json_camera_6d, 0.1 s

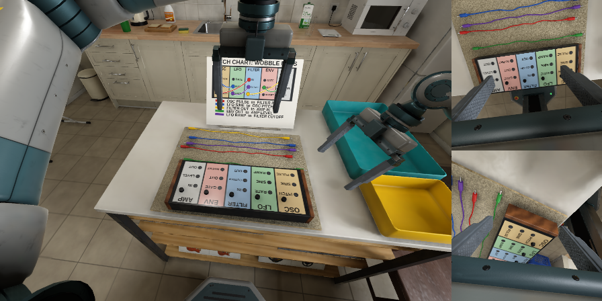R 326 46 528, -42 66 63, 19 74 -64, 128. L 55 -114 445, 0 68 74, 100 7 -6, 128. Base. Head 6 47. Camera 564, 0 -68 -74
{"right": {"position": [0.326, 0.046, 0.528], "rotation": [0.887, 0.147, 0.437, 0.195, 0.739, -0.645], "gripper": 0.128}, "left": {"position": [0.055, -0.114, 0.445], "rotation": [0.095, -0.732, 0.675, 0.995, 0.070, -0.064], "gripper": 0.128}, "base": [0.000, 0.000, 0.000], "head": [0.097, 0.824]}

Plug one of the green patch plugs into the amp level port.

{"right": {"position": [0.304, 0.026, 0.539], "rotation": [0.929, 0.143, 0.342, 0.143, 0.712, -0.687], "gripper": 0.128}, "left": {"position": [0.055, -0.113, 0.445], "rotation": [0.095, -0.732, 0.674, 0.995, 0.070, -0.065], "gripper": 0.128}, "base": [0.000, 0.000, 0.000], "head": [0.096, 0.824]}
